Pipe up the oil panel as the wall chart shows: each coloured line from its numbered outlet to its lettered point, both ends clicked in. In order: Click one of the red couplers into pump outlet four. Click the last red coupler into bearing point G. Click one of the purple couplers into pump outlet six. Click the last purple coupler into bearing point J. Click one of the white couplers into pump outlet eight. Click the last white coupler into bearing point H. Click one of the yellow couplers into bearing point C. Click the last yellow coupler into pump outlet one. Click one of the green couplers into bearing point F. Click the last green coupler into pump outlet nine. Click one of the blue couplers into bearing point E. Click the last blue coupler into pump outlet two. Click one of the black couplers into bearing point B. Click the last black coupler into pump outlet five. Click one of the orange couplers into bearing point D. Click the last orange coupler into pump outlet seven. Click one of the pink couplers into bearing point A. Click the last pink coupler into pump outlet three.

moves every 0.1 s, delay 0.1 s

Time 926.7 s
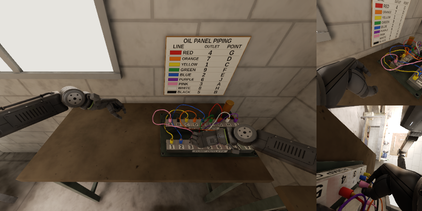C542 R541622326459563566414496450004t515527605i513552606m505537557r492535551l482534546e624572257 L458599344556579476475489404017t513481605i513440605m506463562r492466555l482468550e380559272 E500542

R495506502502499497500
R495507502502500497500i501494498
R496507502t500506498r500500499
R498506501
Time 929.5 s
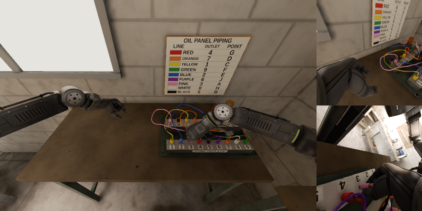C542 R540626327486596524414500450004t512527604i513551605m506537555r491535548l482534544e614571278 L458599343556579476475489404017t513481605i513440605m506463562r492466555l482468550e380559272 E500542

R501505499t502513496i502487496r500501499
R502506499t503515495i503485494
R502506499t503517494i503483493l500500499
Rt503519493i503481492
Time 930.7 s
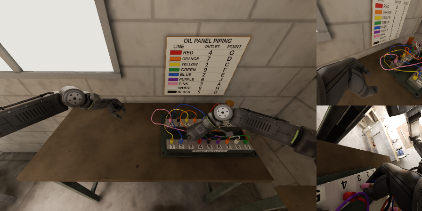C542 R540627327486596524414500450003t510529604i513551605m506538553r491536547l481535543e615571278 L458599344557579476475489404017t513481605i513440605m506463562r492466555l482468550e380559273 E500542

hold
R502507499
hold
hold
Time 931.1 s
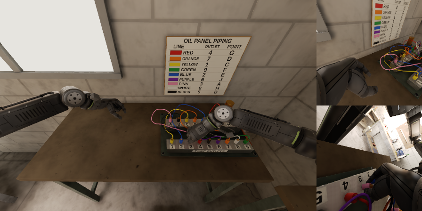C542 R541628327486596524414500450002t509529604i513551605m506538553r491536547l481535543e615571278 L458599344557579476475489404017t513481605i513440605m506463562r492466555l482468550e380559273 E500542

R503509500t507528486i506470484e498499503
R503511500t509535480i508464477
R504513501i508463477
R505514502i508463476
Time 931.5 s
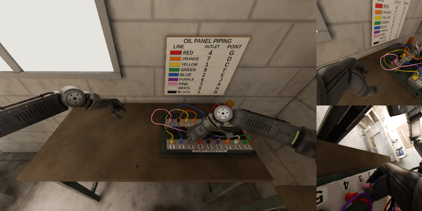C542 R541629327485596524414500449001t507531603i513551605m506538553r491536547l481535543e615571278 L458599344557579476475489404017t513481605i513440605m506463562r492466555l482468550e381559273 E500542

R505514502t511534480
R504512503
hold
hold
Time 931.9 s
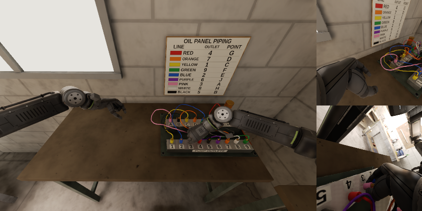C542 R542630328485596524414499449000t505533602i514553605m506538553r491536547l481535543e615571278 L458599344557579476475489404017t513481605i513440605m506463562r492466555l482468550e381559274 E500542

hold
R502505501
R502500500
R502498500
R502496499
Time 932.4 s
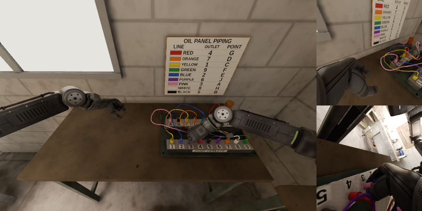C542 R541630327486596524414499449000t506533602i514553605m506538553r491536547l481535543e615571278 L458599344557579476475489404017t513481605i513440605m506463562r492466555l482468550e381559273 E500542

hold
hold
R501497500
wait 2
Rt510532481
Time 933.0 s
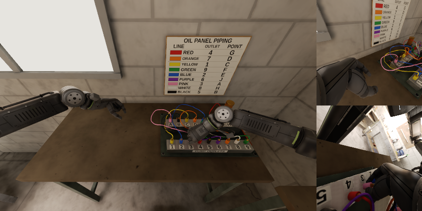C543 R541629326486596524414500449000t507533602i514553606m506538553r491536547l481535543e615571277 L458599343557579476475489404017t513481605i513440605m506463562r492466555l482468550e380559272 E500542

Rt509523489i505470485m500499502r500499501l500500501
Rt507503499i501489496m500500505r500498505l501498505
Rt506489502i499505500m500498507r500499505l500499505
Rt505487502i499507500m500500504r500499504l501499505
Rt503486501i499507499r500500503l501499503
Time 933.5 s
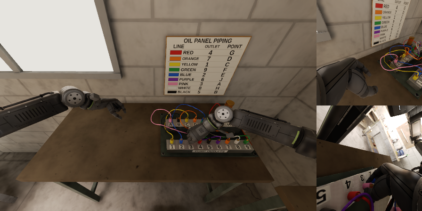C542 R541629327486596524414500449006t512527604i513556606m506536559r491535552l481533547e615571277 L458599343557579476475489404017t513481605i513440605m506463562r492466555l482468550e380559272 E500542

Rt502490501i499504500m500500502r500500503l501499502
Rt501493500i499501500m500499503r500500504
R500498498t500496500i500499500m500500503r500500504
R501490497499501500500r500499504
